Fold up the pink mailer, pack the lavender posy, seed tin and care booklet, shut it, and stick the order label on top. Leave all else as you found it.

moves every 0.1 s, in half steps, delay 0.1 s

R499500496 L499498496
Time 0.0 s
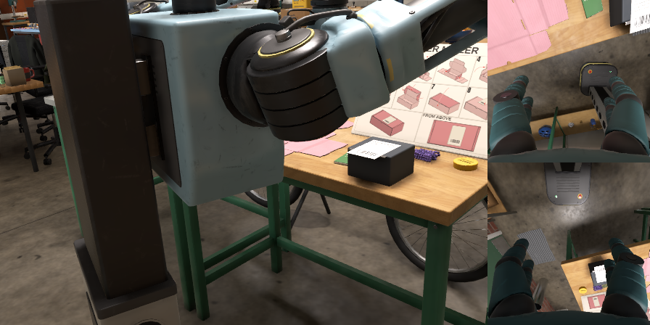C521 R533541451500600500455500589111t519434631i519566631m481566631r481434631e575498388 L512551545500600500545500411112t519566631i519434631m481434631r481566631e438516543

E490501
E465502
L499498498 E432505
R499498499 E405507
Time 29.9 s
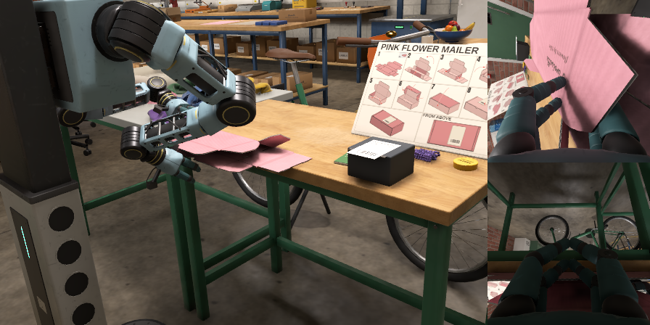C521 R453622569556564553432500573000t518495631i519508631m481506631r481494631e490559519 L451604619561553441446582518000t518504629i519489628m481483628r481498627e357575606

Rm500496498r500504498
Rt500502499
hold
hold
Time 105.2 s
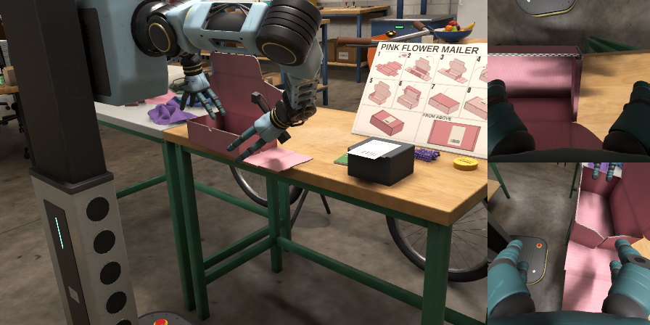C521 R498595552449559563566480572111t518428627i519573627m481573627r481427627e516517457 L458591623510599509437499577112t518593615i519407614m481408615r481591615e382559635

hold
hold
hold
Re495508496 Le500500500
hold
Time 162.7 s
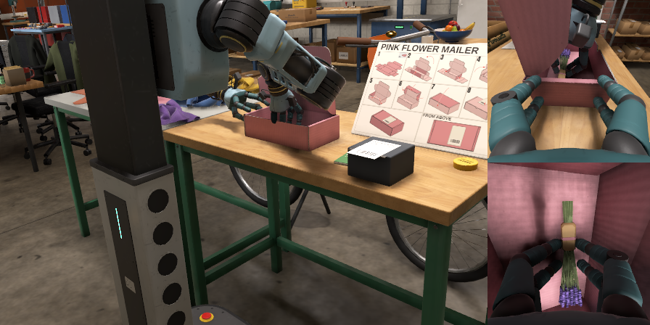C521 R528608619522595522568469567021t519480629i519518629m481522630r481481630e541558535 L502597638568534435431500427080t520549631i519452631m481452632r481548632e399554643

Rm500501500r500494501
Ri500501500r500494501
R500494497r500493502
R500482497
R497448493t500487501i500514501m500512500r500480501
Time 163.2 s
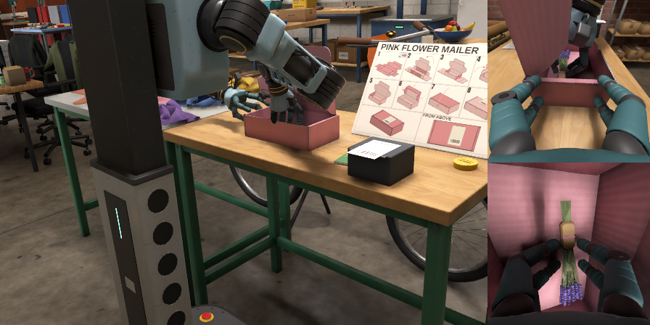C521 R528607619522595522568469567024t519479629i519519630m481522630r481477631e541557535 L502597638568534435431500427080t520549631i519452631m481452632r481548632e399554643

R494400488500498500500t500481502i500520502m500518501r500479500
R477374467497492498500t500483501i500519501r500485499
R453376431492480497500m500511500r500494499
R453404393488470496500t500496500i500506500r500499500e549462468
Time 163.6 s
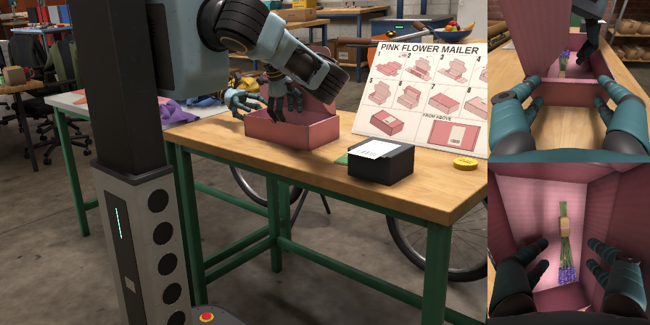C521 R524590615521595522565470570060t519461631i519538631m481539631r481459631e544554535 L502597638568534435431500428080t520549631i519452631m481452632r481548632e399554643

R475440361485462497500i500503500e574444432
R517470343482460497500e591426395
R556492339481460499500e581434359
R588504347481462499500e563440337
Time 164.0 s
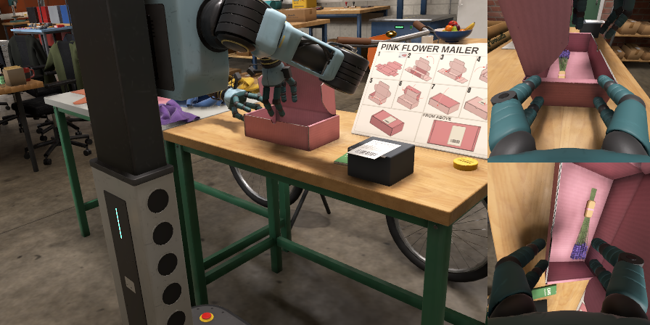C521 R524583592519596519548473584065t519459631i519540631m481541631r481459631e557545521 L502597638568534435431500428080t520549631i519452631m481452632r481548632e399554643

R607508358481462499500e542444325
R623508369483462500500
R634508382483462500500
R645506391486462500500
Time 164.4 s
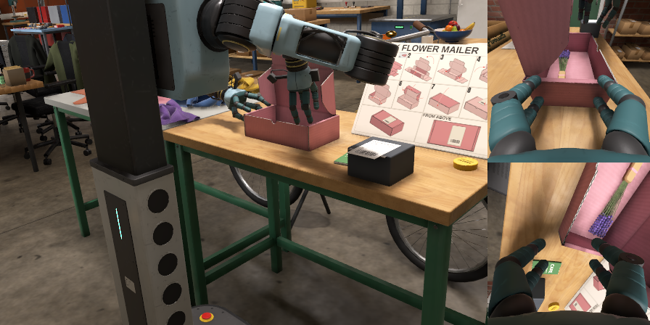C521 R542584571516598515529481594065t519459631i519540631m481541631r481459631e562536493 L502597638568534435431500427080t520549631i519452631m481452632r481548632e399554643

R653504404486462500500
R657502412486462500500
R661502417486462500500
R661502420488462499500
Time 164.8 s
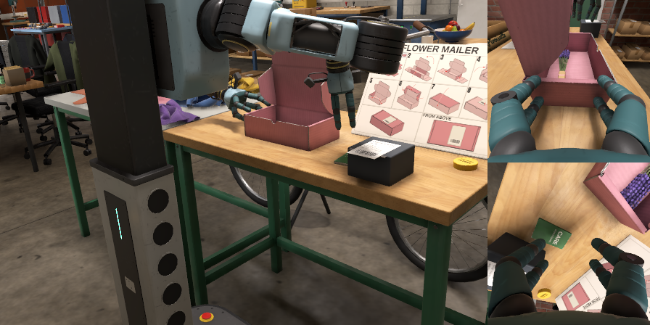C521 R567585557513599510509489599065t519459631i519540631m481541631r481459631e559528475 L502597638568534435431500428080t520549631i519452631m481452632r481548632e399554643

R661502420488462499500
R661502420488462499500
R661502420488462499500
R660508422489462502500
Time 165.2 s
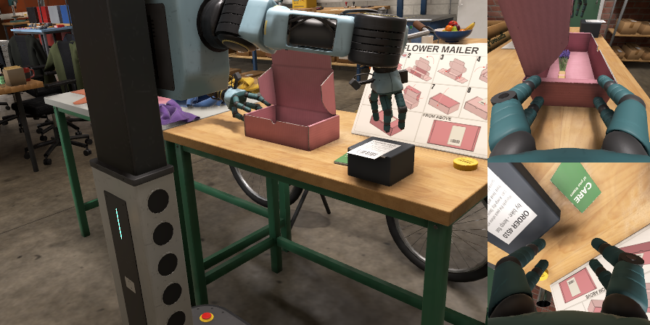C521 R592585544510599507488494599065t519459631i519540631m481541631r481459631e557525470 L502597638568534435431500427080t520549631i519452631m481452632r481548632e399554643

R660516422489462502500
R656530424489460502500
R652546426490460500500
R624550438490468500500
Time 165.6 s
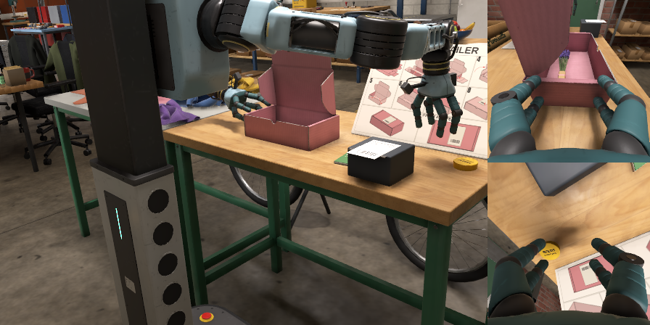C521 R618589532507600504467499594065t519459631i519540631m481541631r481459631e560527477 L502597638568534435431500427080t520549631i519452631m481452632r481548632e399554643

R576538461493480500500
hold
hold
hold
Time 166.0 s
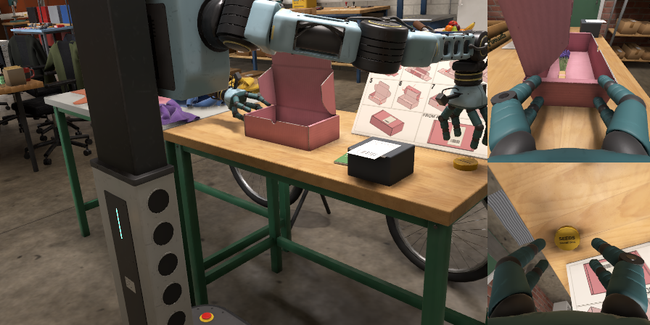C521 R628594527506600502459501591065t519459631i519540631m481541631r481459631e561530483 L502597638568534435431500427080t520549631i519453631m481452632r481548632e398554643

R500500500
hold
hold
R500540500
R500576500t500501500i500499500m500499500r500501500
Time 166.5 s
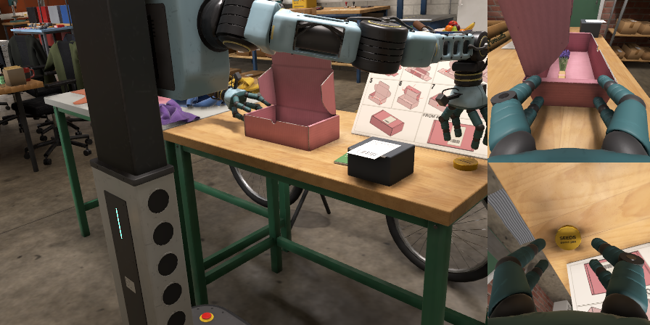C521 R628594527507600501459502591065t519459631i519540631m481541631r481459631e561530483 L502597638568534435431500427080t520549631i519452631m481452632r481548632e399554643

R501592498t500505500i500493500m500493500r500507500
R501578498i500495500m500495500r500505500
R501550498t500503500m500495500r500505500
R500528500t500507499i500490499m500490499r500510499
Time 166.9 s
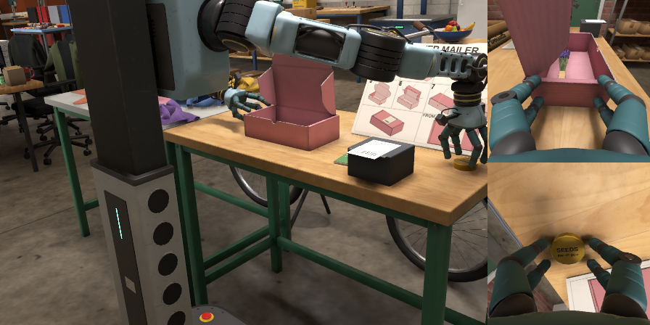C521 R628607527506600501459502591056t519464631i519536631m481536631r481464631e561535487 L502597638568534435431500427080t520549631i519452631m481452632r481548632e398554643

Rt500501500i500499500m500499500r500501500
Ri500501500
hold
Rt500505500i500496500m500495500r500505500
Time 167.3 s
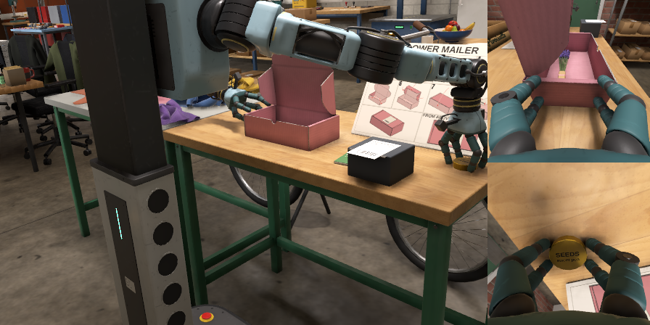C521 R628609527506600501459501591051t519465631i519533631m481534631r481466631e561535488 L502597638568534435431500427080t520549631i519452631m481452632r481548632e399554643

Rt500505500m500495500r500505500
Rt500505500
Rt500505500i500495500m500495500r500505500
Rt500505500m500495500r500505500
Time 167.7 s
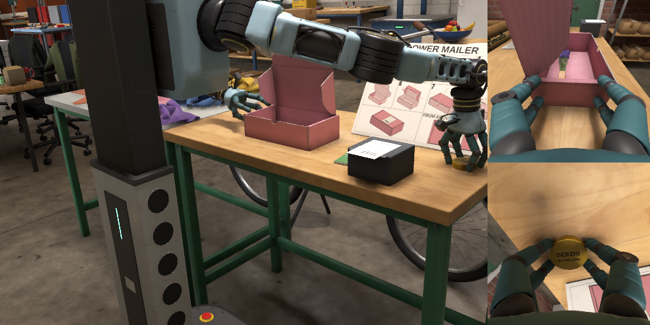C521 R628609527506600501459501591044t519471631i519531631m481530631r481470631e561535488 L502597638568534435431500427080t520549631i519452631m481452632r481548632e399554643

Rt500505500i500500501m500499500r500505500
Rt500502500i500496500m500496500r500503500
Rt500504499i500491499m500491498r500507498
Rt500507498i500485497m500484496r500512497
Rt500508498i500485497
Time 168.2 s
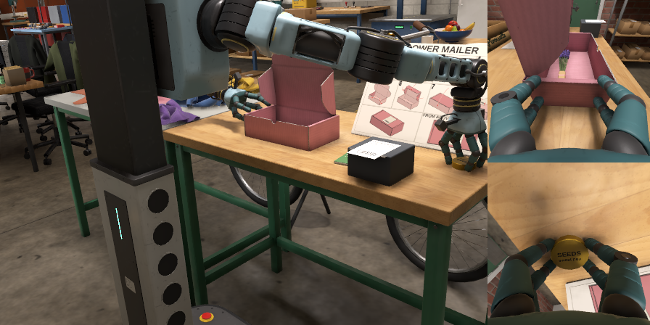C521 R628609527506600502459501591040t519473631i519530631m481528631r481473631e561535488 L502597638568534435431500428080t520549631i519452631m481452632r481548632e399554643

R501496498
R500484497i500487497m500487497r500512497
R501460498e502476487
R500428500
R498424499
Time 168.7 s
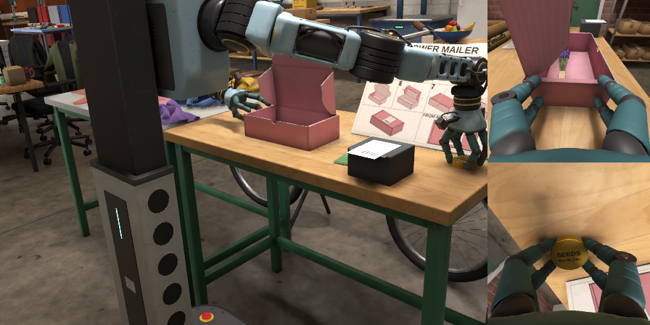C521 R628606527507600501459502591039t519474631i519529631m481527631r481473631e562533486 L502597638568534435431500427080t520549631i519452631m481452632r481548632e398554643

R498444499
R498472499500498500500
hold
hold
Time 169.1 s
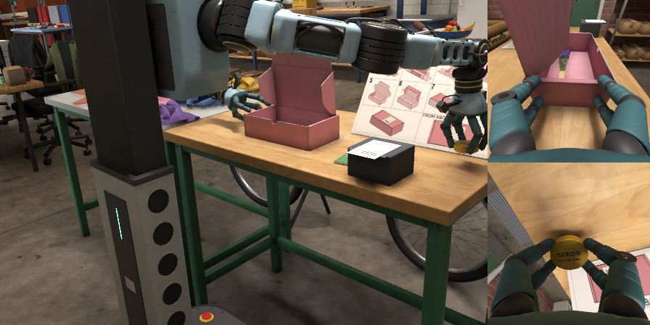C521 R628597527507600501459502591039t519474631i519529631m481527631r481473631e562530484 L502597638568534435431500428080t520549631i519452631m481452632r481548632e398554643

hold
R459472520499494502500
R420444541498488503500
R383430559498484503500
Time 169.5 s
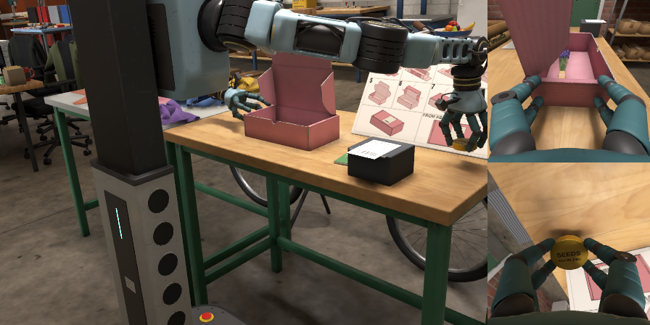C521 R624594529506600501456502590039t519474631i519529631m481527631r481473631e561529481 L502597638568534435431500427080t520549631i519453631m481452632r481548632e398554643

R364434568499482504500
R355454572498482506500
R348472574498480506500
R345486575497480508500
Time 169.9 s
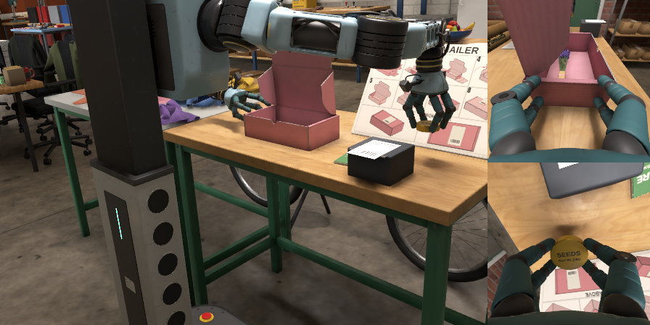C521 R602585540505600500447502585039t519474631i519529631m481527631r481473631e559526475 L502597638568534435431500428080t520549631i519452631m481452632r481548632e399554643

R344492576498480506500
R344494576500480507500
R344494576500480507500e512512538
R344494576499480509500
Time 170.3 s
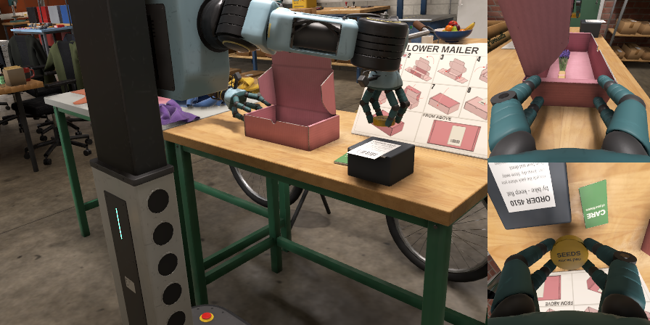C521 R578584552503600500438502579039t519474631i519529631m481527631r481473631e560528478 L502597638568534435431500428080t520549631i519452631m481452632r481548632e399554643

R346494577498480506500
R350496585498484506500
R354496593499486504500
R362498603
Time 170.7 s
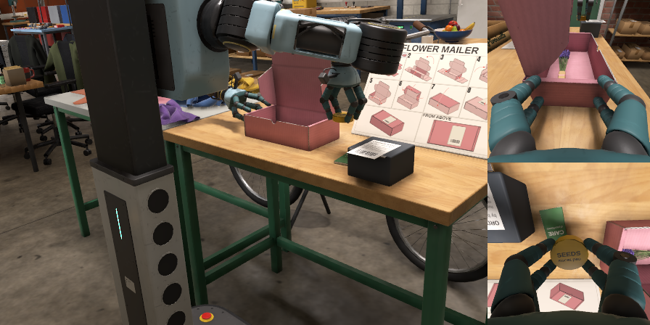C521 R554584566500600498431501573039t519474631i519529631m481527631r481473631e563532491 L502597638568534435431500428080t520549631i519452631m481452632r481548632e399554643

R370498612
R377498619
R384500627e473522654
R394502634e459512657
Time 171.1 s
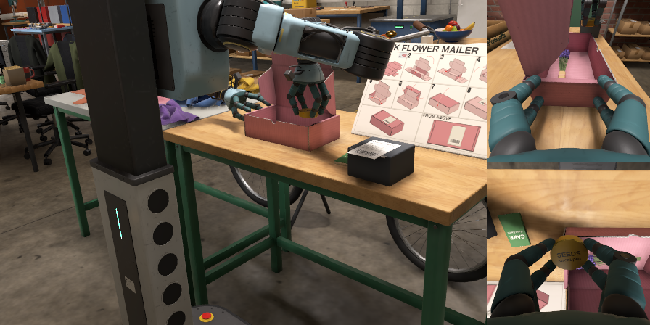C521 R534583584499600498430501571039t519474631i519529631m481527631r481473631e561538514 L502597638568534435431500428080t520549631i519452631m481452632r481548632e399554643

R404504640e445502655
R415512643
R425528638
R445570606
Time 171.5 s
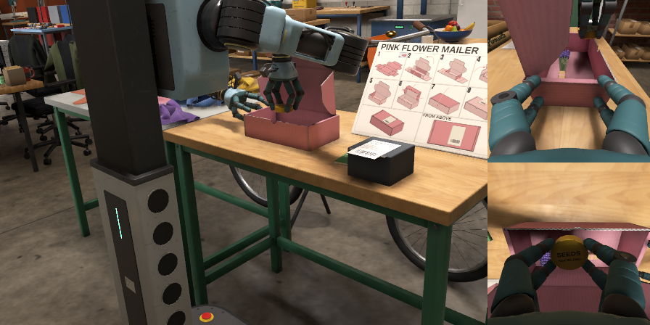C521 R520585607499600497430501571039t519474631i519529631m481527631r481473631e551538539 L502597638568534435431500428080t520549631i519452631m481452632r481548632e399554643

R467608568
R487620532
R498608510504500501500
R502578501
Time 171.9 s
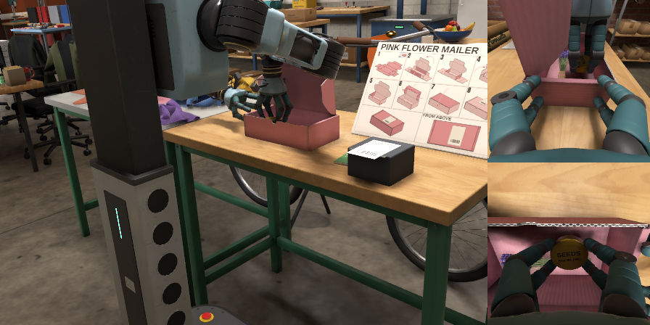C521 R515602616499600498430501571039t519474631i519529631m481527631r481473631e543544545 L502597638568534435431500427080t520549631i519452631m481452632r481548632e399554643

R502552497t500505499i500490498m500490498r500509498
R502528497t500502499i500497499m500497499r500503499
Rt500499500i500501500m500501500r500499500
Rt500497500i500503500m500503500r500497500
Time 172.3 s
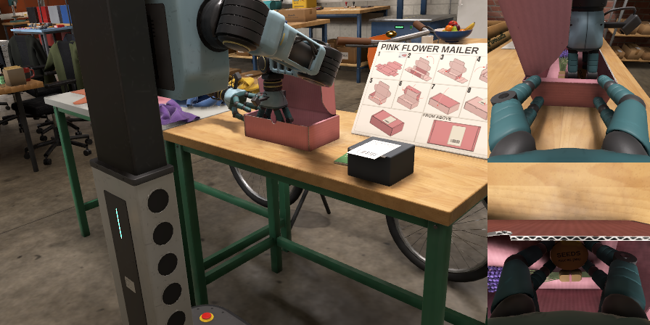C521 R515608615499600499430500571041t519473631i519530631m481528631r481472631e542547544 L502597638568534435431500427080t520549631i519452631m481452632r481548632e399554643

Rt500495500i500505500m500505500r500495500
Rt500490500i500510500m500510500r500490500
Ri500507500m500508500
Rt500495500i500503500m500505500
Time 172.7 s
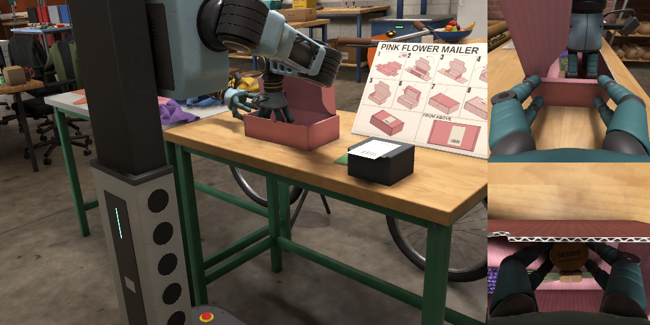C521 R516609615499600499430500571057t519464631i519537631m481536631r481465631e542547544 L502597638568534435431500428080t520549631i519452631m481452632r481548632e399554643

Rm500501500r500498500
hold
R501496498
R501486498
R501466498t500494500i500506500m500506500r500494500
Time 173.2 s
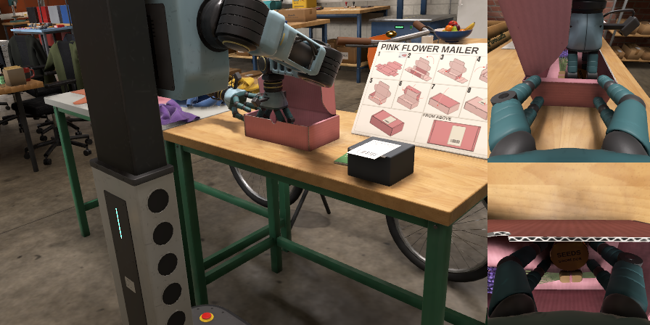C521 R516608615499600499430500571058t519463631i519537631m481537631r481463631e542547544 L502597638568534435431500428080t520549631i519452631m481452632r481548632e399554643

R498420496t500482500i500518500m500518500r500482500
R496378488t500477500i500524500m500525500r500476500e525454503
R495364458i500521500m500521500r500479500e540450484
R501376422t499489500
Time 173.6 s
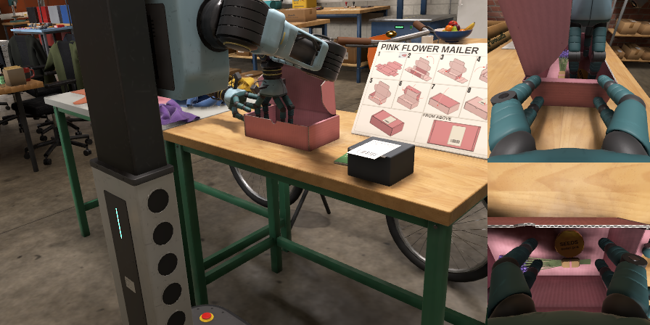C521 R515593614499600499430500571100t519441631i519558631m481558631r481442631e546541544 L502597638568534435431500428080t520549631i519452631m481452632r481548632e399554643

R525418384
R551458360497504500500
R574490356497518500500
R581502366497538500500
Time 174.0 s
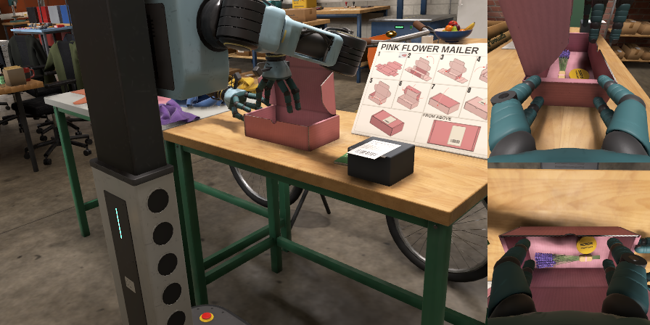C521 R521583595499600500432499573111t518436631i519563631m481563631r481436631e557539528 L502597638568534435431500428080t520549631i519452631m481452632r481548632e399554643

R585506382497560500500
R585506396496578499500
R588508403497588498500
R589508408497594498500
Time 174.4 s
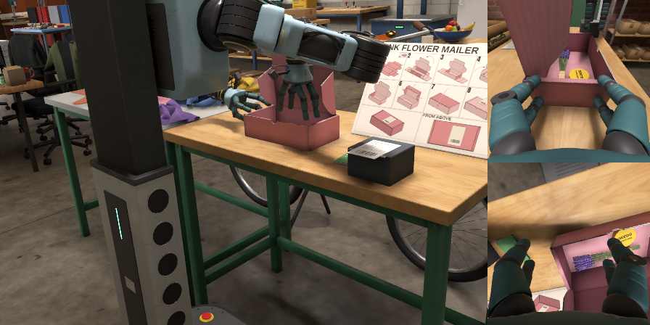C521 R535583578499600500462500593111t518436631i519563631m481563631r481436631e562539507 L502597638568534435431500428080t520549631i519452631m481452632r481548632e399554643

R591510412498594499500
R591514415498594499500
R591524419498594499500
R590534424500594497500
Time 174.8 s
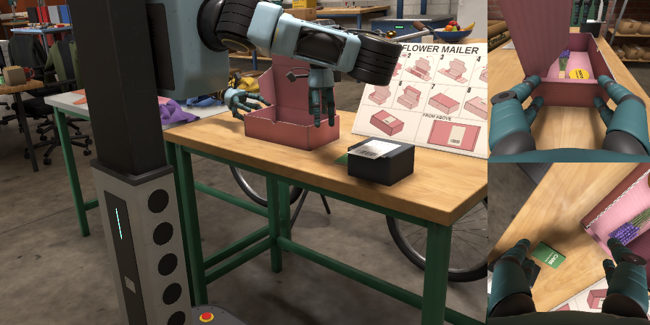C521 R549586564499600500514500599111t518436631i519563631m481563631r481436631e561536489 L502597638568534435431500428080t520549631i519452631m481452632r481548632e399554643

R587548429500594497500
R580554434500588497500e484480435
R558544452500564497500
R531526473
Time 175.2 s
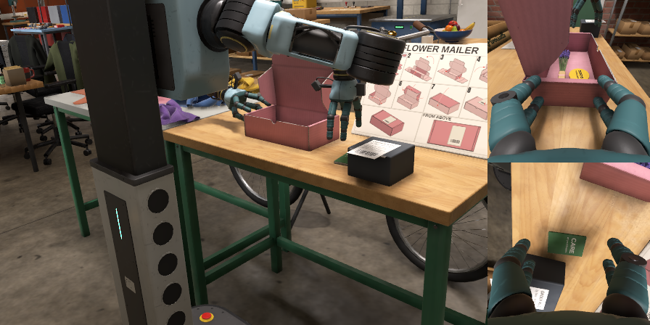C521 R562593554500600500558500581111t518436631i519563631m481563631r481436631e559533478 L502597638568534435431500428080t520549631i519452631m481452632r481548632e399554643

R511510488500514500500
R502502497
hold
hold
